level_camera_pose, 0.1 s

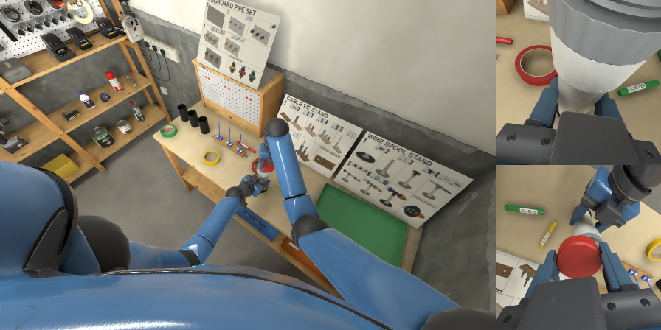R 89 685 450, -1 100 6, -100 -1 -3, 57. L 73 843 468, 56 53 64, 75 0 -66, 49. Base. Camera 944, 0 84 55, 100 0 0
R522671362499600506400499497057 L518711367556553564575500434049 B500500500

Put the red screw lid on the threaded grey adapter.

R519672365500600503400500494047 L518711367556553564575500434039
